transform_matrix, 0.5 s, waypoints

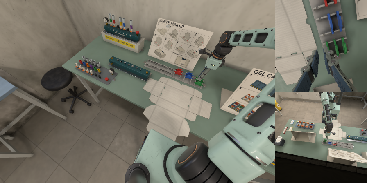R 599 11 115, -2 0 -100, 100 -1 -2, 15. Base. Camera -21 167 703, 45 25 -86, 48 -88 0
matrix: 0.009 1.000 -0.016 0.599 1.000 -0.009 -0.002 0.011 -0.002 -0.016 -1.000 0.115; gripper: 0.015
base: 0.000 0.000 0.000

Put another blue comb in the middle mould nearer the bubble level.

matrix: -0.005 1.000 -0.011 0.645 1.000 0.005 -0.008 0.071 -0.008 -0.011 -1.000 0.081
